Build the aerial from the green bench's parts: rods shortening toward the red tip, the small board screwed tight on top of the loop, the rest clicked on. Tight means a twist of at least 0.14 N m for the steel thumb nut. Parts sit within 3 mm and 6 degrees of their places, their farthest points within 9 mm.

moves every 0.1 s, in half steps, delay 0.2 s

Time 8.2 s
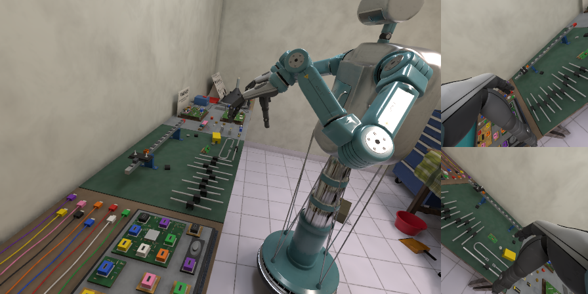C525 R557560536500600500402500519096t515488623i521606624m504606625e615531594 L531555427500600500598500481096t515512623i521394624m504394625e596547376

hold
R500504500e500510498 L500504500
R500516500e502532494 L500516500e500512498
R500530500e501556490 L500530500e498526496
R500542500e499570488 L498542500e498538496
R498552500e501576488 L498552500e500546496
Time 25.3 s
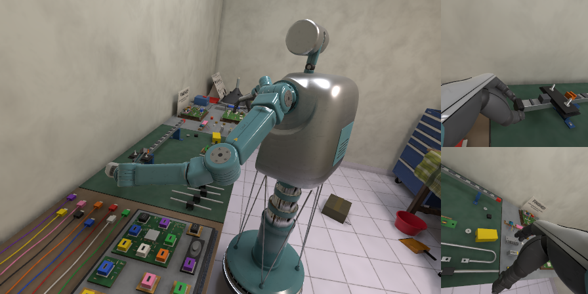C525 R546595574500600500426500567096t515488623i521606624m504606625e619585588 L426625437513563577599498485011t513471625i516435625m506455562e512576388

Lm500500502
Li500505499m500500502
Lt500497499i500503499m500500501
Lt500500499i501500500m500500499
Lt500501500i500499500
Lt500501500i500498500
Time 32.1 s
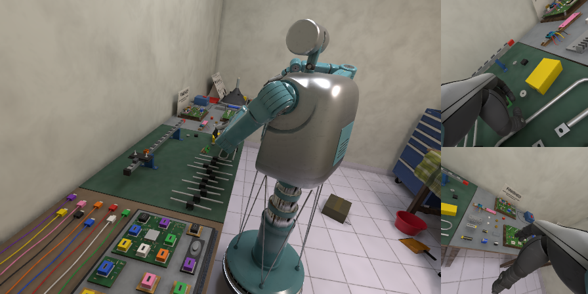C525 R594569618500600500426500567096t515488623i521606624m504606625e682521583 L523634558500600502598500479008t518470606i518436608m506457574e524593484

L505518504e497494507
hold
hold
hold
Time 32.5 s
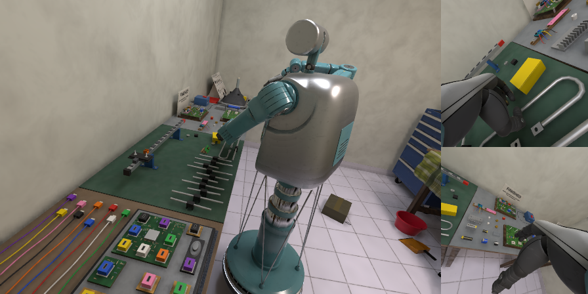C525 R594569618500600500426500567096t515488623i521606624m504606625e682521583 L526639561500600500598500479008t518470606i518436608m506457574e524591487

hold
L499510498
L499522496500502500500e496500498
L499528496e494498499
L499528498e496496501
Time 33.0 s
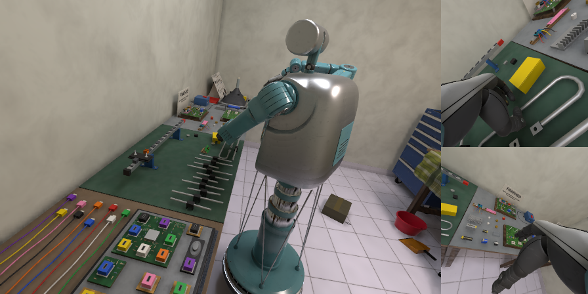C525 R594569618500600500426500567096t515488623i521606624m504606625e682521583 L526641561500600500598500479008t518470606i518436608m506457574e524591487

L500526500e500498503
L500522500e500498503
L502512499e500498503
hold
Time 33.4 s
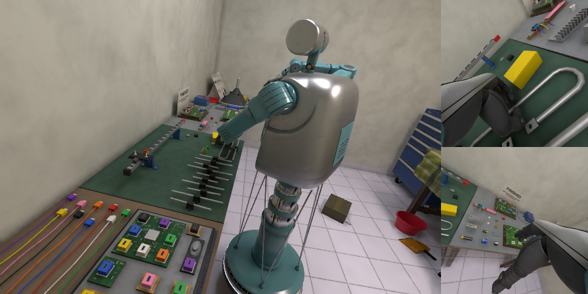C525 R594569618500600500426500567096t515488623i521606624m504606625e682521583 L525646561500600500598500478008t518470606i518436608m506457574e523590487

L500504500
Lt500498500i500503500
Lt500495500i500505500
Li500505500
Li500505500
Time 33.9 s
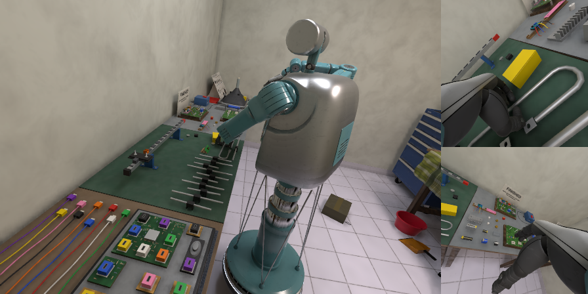C525 R594569618500600500426500567096t515488623i521606624m504606625e682521583 L525647561501600501598500478005t517468606i518439608m506457574e523590487

Li500505500
R500500500 Lt500499500i500505500
Lt500498500i500505500
Lt500497500i500500501
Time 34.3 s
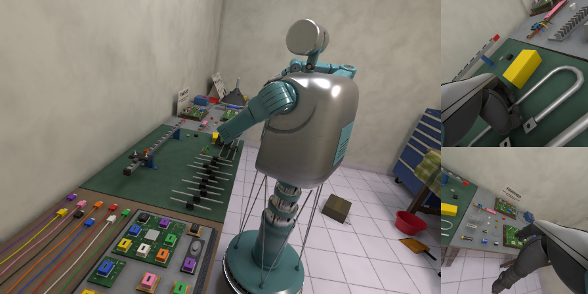C525 R594569618500600500426500567096t515488623i521606624m504606625e682521583 L525647561500600501598500479000t517464606i518443608m506457574e523590487

Lt501499499i501502499
Lt501493495i502508495m500500497
Lt502488492i503513491
Lt501487492i502513491m500500497
L502500499i502514492m500500497
L502494499i503514492m500500497
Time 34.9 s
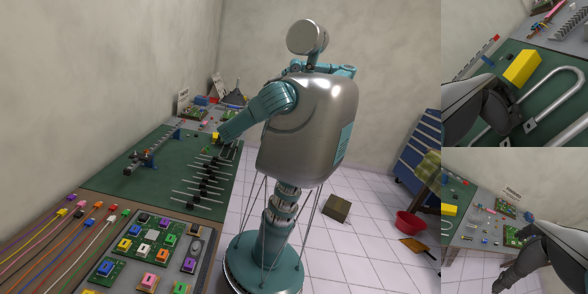C525 R594569618500600500426500567096t515488623i521606624m504606625e682521583 L525647561500600501598500479000t518462605i519445607m506457572e523590487

L502486499m500500497e491492504
L500480500m500500497e487488506
L498478501
L499478498t502487493m500500497
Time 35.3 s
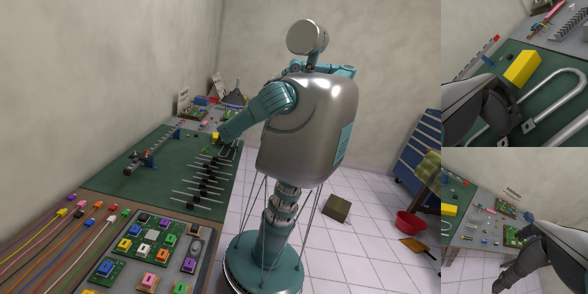C525 R594569618500600500426500567096t515488623i521606624m504606625e682521583 L526645561500600501598500478000t518462605i519446608m506457568e522589488

L496478498498502501500
L488478489498506501500
L477476477500512500500m500499498
L461472461500520500500
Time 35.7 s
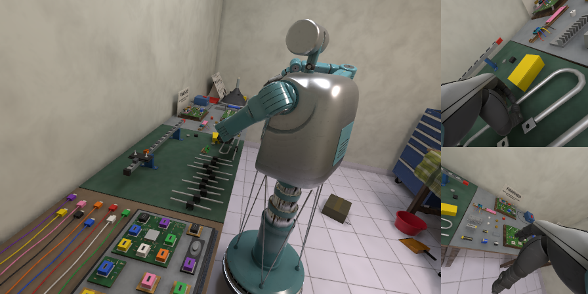C525 R594569618500600500426500567096t515488623i521606624m504606625e682521583 L525641561500600500598500478000t518462605i519446608m507456565e520588488

L447466449500526500500
L443464442500528500500e417484426
L442462441499530498500
L440462442499530498500
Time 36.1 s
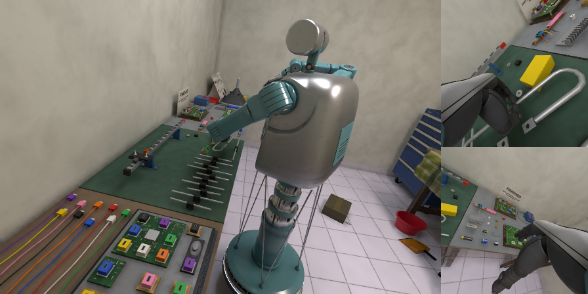C525 R594569618500600500426500567096t515488623i521606624m504606625e682521583 L516634552500600501593501463000t518462605i519446608m507456563e504587474

L440462442500530500500
L439464440500530500500
L439464440498530501500e446454408
L440464442497530500500e453448408
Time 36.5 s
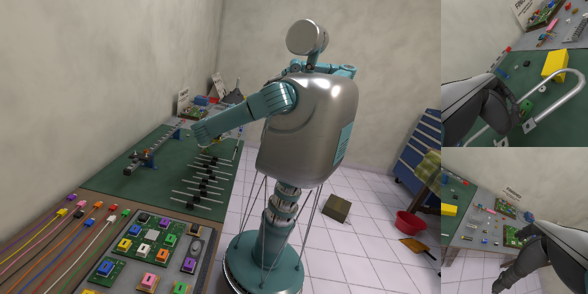C525 R594569618500600500426500567096t515488623i521606624m504606625e682521583 L504626539500600501583501444000t518462605i519446608m507456563e491581456

L440464442499530498500e462448404
L440468439500532500500e472448400
L438470439500532500500
L437474437500532500500
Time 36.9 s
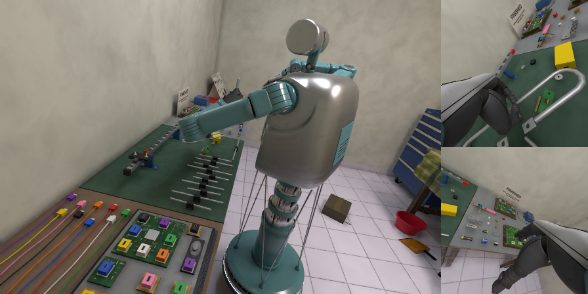C525 R594569618500600500426500567096t515488623i521606624m504606625e682521583 L491619527500600500568500427000t518462605i519446608m507456563e483570437

L437478437500532500500
L437484437500532500500
L434488436499532498500i503514490
L433492435499532498500
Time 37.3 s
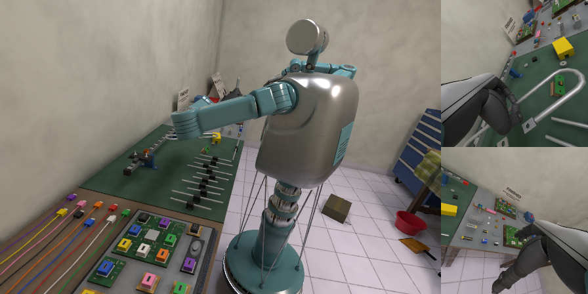C525 R594569618500600500426500567096t515488623i521606624m504606625e682521583 L479614514499600500549501413000t518462605i519446608m507456563e482559418

L435496435500534500500
L435498435500534500500
L435500435500534500500
L435500435500534500500
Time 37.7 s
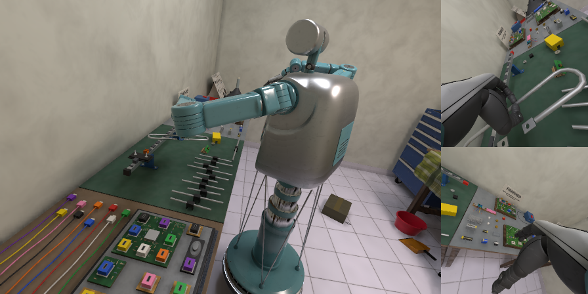C525 R594569618500600500426500567096t515488623i521606624m504606625e682521583 L467612502500600500531500405000t518462605i519446608m507455563e484553408

L435502435498534501500
L435500435498534501500
L437500437500534500500
L440500439500534500500
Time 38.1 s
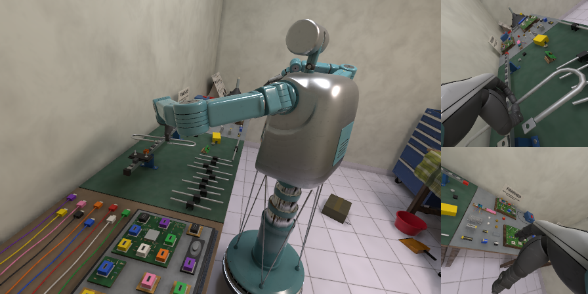C525 R594569618500600500426500567096t515488623i521606624m504606625e682521583 L451612487500600500505500400000t518462605i519446608m507455563e486550403

L448504446500530500500
L462514463498520501500
L480524482498510501500
L493520493498504501500e496500508
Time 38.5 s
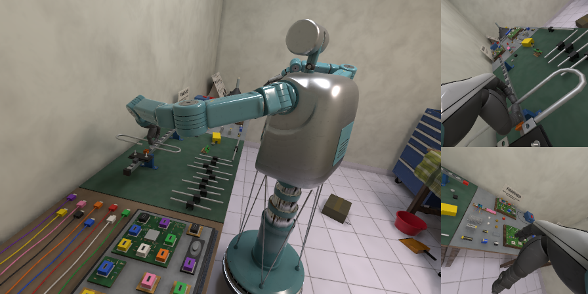C525 R594569618500600500426500567096t515488623i521606624m504606625e682521583 L440613476500600501485501401000t518462605i519446608m507456563e485552406

hold
hold
hold
hold
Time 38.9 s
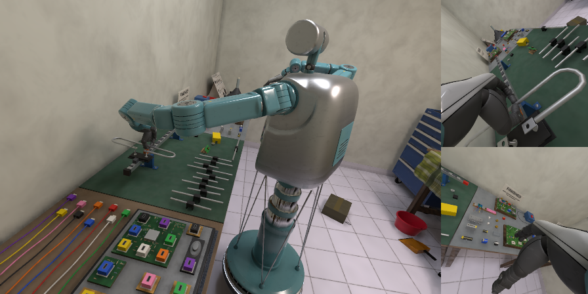C525 R594569618500600500426500567096t515488623i521606624m504606625e682521583 L438616474500600500480500402000t518462605i519446608m507456563e484553408

L501502502502500496500
L500504503503498493500
L498508504504498492500
L498510501504498492500
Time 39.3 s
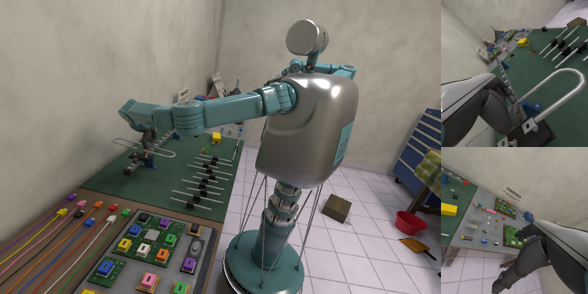C525 R594569618500600500426500567096t515488623i521606624m504606625e682521583 L438616474502600501480501402000t518462605i519446608m507456563e484553408

L500516500
L500522500t502488494i503514489
L498522501
L500520500
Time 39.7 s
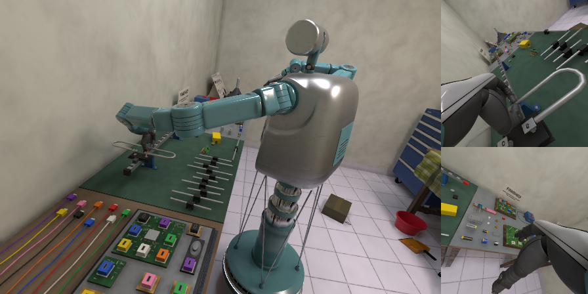C525 R594569618500600500426500567096t515488623i521606624m504606625e682521583 L438620474506600503481504402000t518462605i519446608m507456563e483555411

L500514500
hold
L500500500
hold
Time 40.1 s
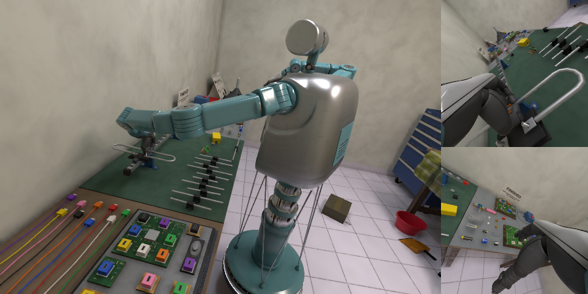C525 R594569618500600500426500567096t515488623i521606624m504606625e682521583 L438622474506600503481504402000t518462605i519446608m507456563e483557412

hold
Lt501494497i502508495
Lt500501500i500501500
Li500499500
Lt500501500i499498500
Lt500502500i499498500
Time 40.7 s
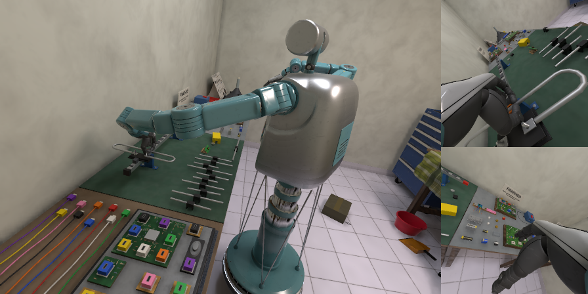C525 R594569618500600500426500567096t515488623i521606624m504606625e682521583 L438622474506600503481504402000t518464606i520446608m507456563e483556412

Lt500503501i499497500
Lt500505500i499496499
Lt500503500i500497500
Lt500503500
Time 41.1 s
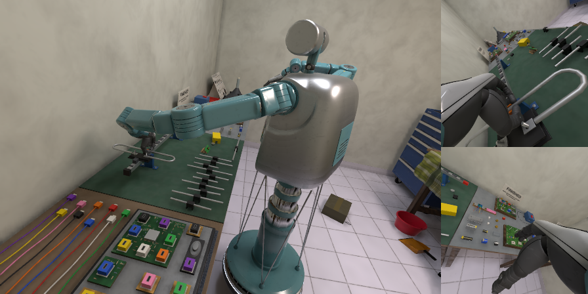C525 R594569618500600500426500567096t515488623i521606624m504606625e682521583 L438622474506600503481504402002t518466606i518442608m507456563e483556412

hold
L503492500t499508501i499494500m500501505
L509478506501500502500t499510502m500500506
L524468524502500506500t499509502m500500506
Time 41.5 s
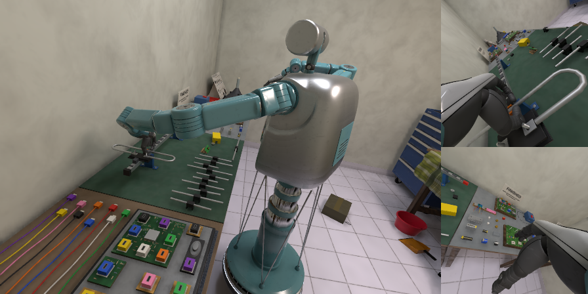C525 R594569618500600500426500567096t515488623i521606624m504606625e682521583 L438622475506600503481504402005t518467605i518440608m507456563e483556412

L549470546502500513500t500503501m500500506
L569476564503500518500t501498500m500501505
L581482575503500518500t501496500
L583492581504500519500
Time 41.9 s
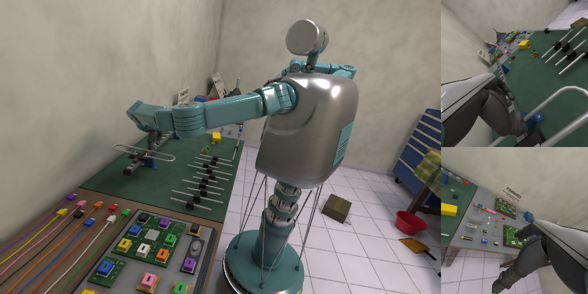C525 R594569618500600500426500567096t515488623i521606624m504606625e682521583 L444616481499600504481503402016t517476607i517434608m507456572e484553407

L584506583504500519500t500498500
L586520581504500519500e492510523
L585528580504502519500
L584532578504502519500
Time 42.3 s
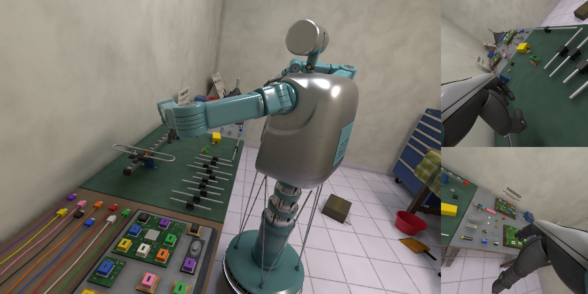C525 R594569618500600500426500567096t515488623i521606624m504606625e682521583 L461616498485599505481502402012t518472607i517434608m507457574e485553406

L584536578504500519500
L582534579505500521500
L579534579505500521500
L579532579503500522500
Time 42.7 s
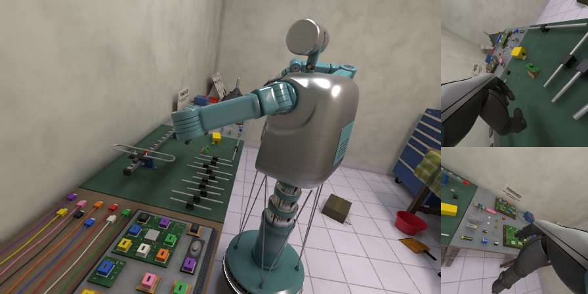C525 R594569618500600500426500567096t515488623i521606624m504606625e682521583 L478623514472596508480502402011t518472607i517434608m507457574e483560415

L579532579502500520500
L580532576504500519500
L572532569504500519500e535560585
L557532553503500515500e532546568
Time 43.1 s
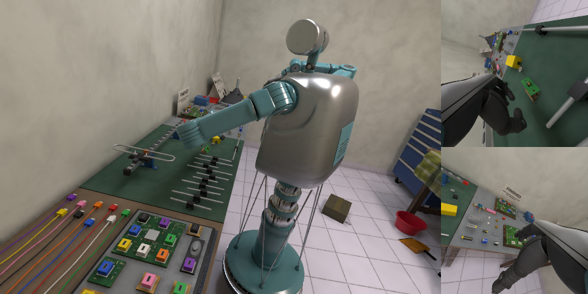C525 R594569618500600500426500567096t515488623i521606624m504606625e682521583 L497630532457590510479501402011t518472607i517434608m507457574e488579437

L532534532501500509500e525532539
L514530512e516520516
Le508508504
L501504502
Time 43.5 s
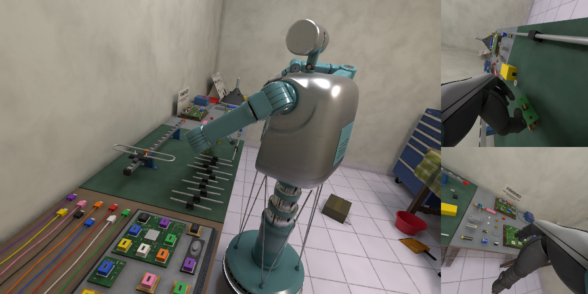C525 R594569618500600500426500567096t515488623i521606624m504606625e682521583 L504637540450586511480500402011t518472607i517434608m507457574e493586446

hold
L500500500
hold
hold
hold
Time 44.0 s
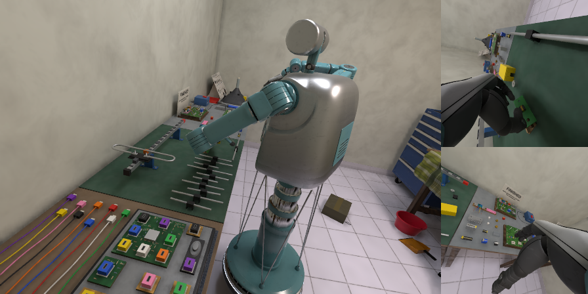C525 R594569618500600500426500567096t515488623i521606624m504606625e682521583 L505637540450586511479500402011t518472607i517434608m507457574e493586446

L491510501501500504500
L482520503
L482526503501500504500
L485524503
L491516501
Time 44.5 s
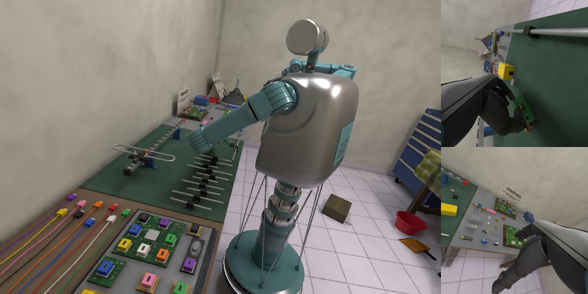C525 R594569618500600500426500567096t515488623i521606624m504606625e682521583 L502640541449585511479500402011t518472607i517434608m507457574e494587446

hold
hold
Lt500498500i500503500
Lt500496500i501505500
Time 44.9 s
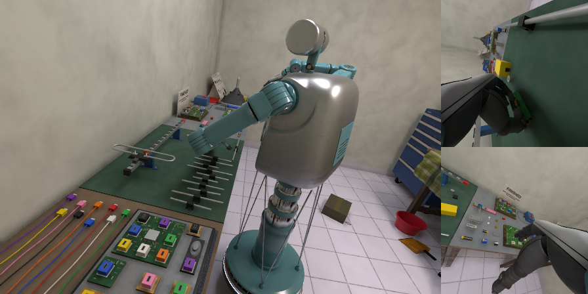C525 R594569618500600500426500567096t515488623i521606624m504606625e682521583 L501643541448585511479500402011t518472607i517434608m507457574e494588446

Li501505500
Lt500497500i501505500
Lt500498500i500505500
Lt500498500i500505500
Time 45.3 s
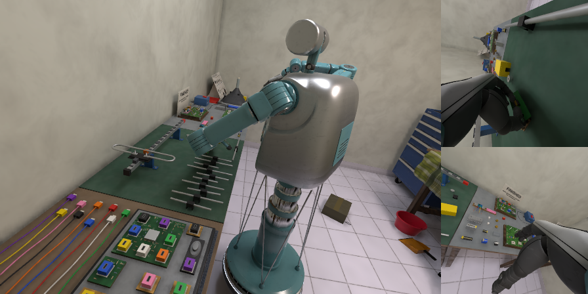C525 R594569618500600500426500567096t515488623i521606624m504606625e682521583 L501643541448585511479500402005t518468607i518440608m507457574e494588446

Lt500497500i500503500
Lt500500499i500501499
Lt501498497i501503497m500500498
Lm500500497
Lt500496498i501504498m500500497
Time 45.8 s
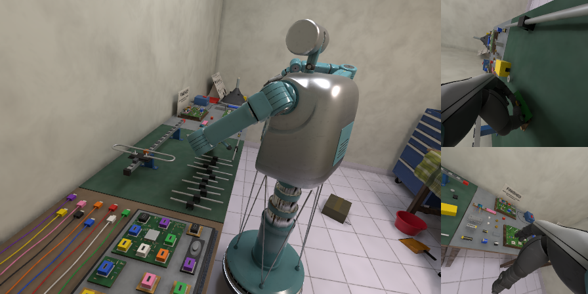C525 R594569618500600500426500567096t515488623i521606624m504606625e682521583 L501642541448585511479500402003t518467607i518443608m507457574e494588446

L500492500m500500497
L500484500500500497500i501505499m500500497
L496484501496500488500m500500497
L493490500494500477500t500496499m500500497
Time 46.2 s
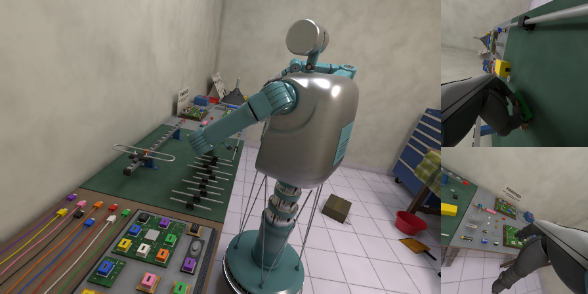C525 R594569618500600500426500567096t515488623i521606624m504606625e682521583 L501642541448585511479500402001t518466606i519443607m507457570e494587446

L490496500494500470500t500496498i500505497m500500497
L491500497492498464500m500500497
L489500498493498461500
L488498501493500461500i501505497m500499498
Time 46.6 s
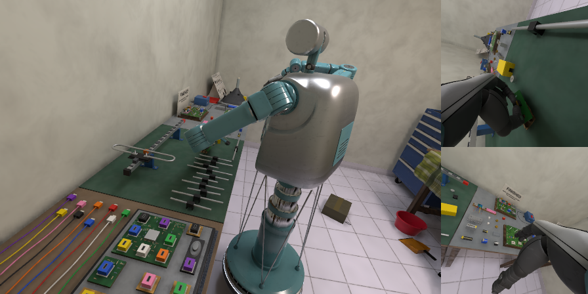C525 R594569618500600500426500567096t515488623i521606624m504606625e682521583 L500640541460591508479500402001t518466606i519443608m507457566e491584446

L489500498493500461500e480468507
L489500498493500461500
L489502498493500461500
L489502498494500463500
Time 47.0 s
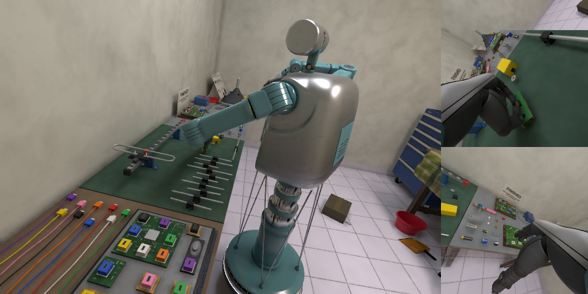C525 R594569618500600500426500567096t515488623i521606624m504606625e682521583 L499640540489599502480500402002t518466606i518443608m507456563e486576447

L490500500493500466500
L493500500494500470500
L497500500496500481500
hold
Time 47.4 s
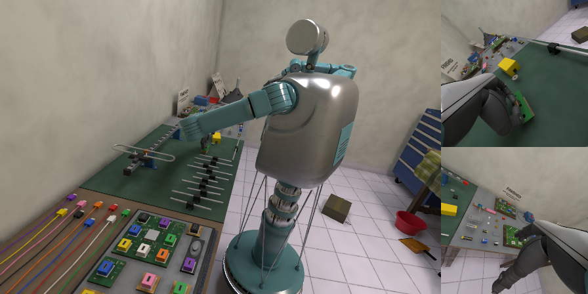C525 R594569618500600500426500567096t515488623i521606624m504606625e682521583 L497641540514599497480500402002t518466606i518444608m507456563e486575449

hold
hold
hold
L498506501
